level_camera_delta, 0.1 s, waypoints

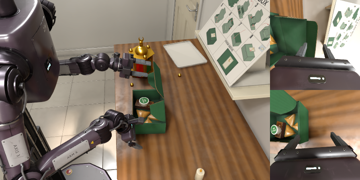R -16 861 641, 43 86 27, 8 26 -96, 110. L 32 645 854, 97 24 2, 24 -97 1, 56. Base. Camera 1796, -2 67 74, 100 4 0

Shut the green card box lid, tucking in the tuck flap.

R499504499498500501500 L500470500 B500500500
